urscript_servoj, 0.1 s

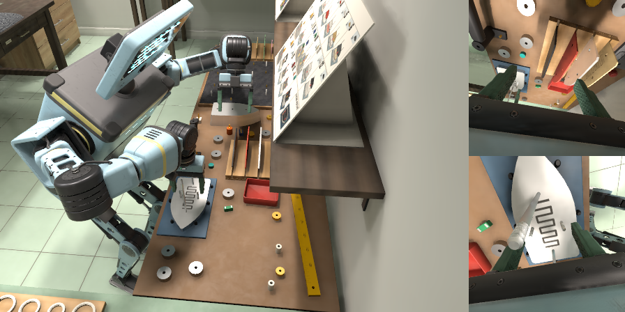R joints 149 33 -103 121 -73 80 157, 419 -108 68, -1 1 -100, -95 -31 0, 76. L joints 117 62 -50 124 109 -92 -6, 438 219 171, 14 -44 -89, 95 33 -1, 93. Torso joints 254. Base. Camera 866 -767 862, -31 70 -65, 92 39 -1
servoj([2.6030, 0.5816, -1.7951, 2.1187, -1.2746, 1.3938, 2.7319]) # right
rq_move(79) # right
servoj([2.0400, 1.0839, -0.8684, 2.1604, 1.8993, -1.6001, -0.1012]) # left
rq_move(39) # left
set_torso([0.254])
set_base([0.000, 0.000, 0.0000])

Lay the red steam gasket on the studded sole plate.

servoj([2.6526, 0.5823, -1.7756, 2.0986, -1.2106, 1.4225, 2.7093]) # right
servoj([1.9586, 1.0515, -0.8895, 2.1050, 1.8189, -1.5021, -0.1787]) # left
rq_move(132) # left
set_torso([0.256])
set_base([0.000, 0.000, 0.0002])
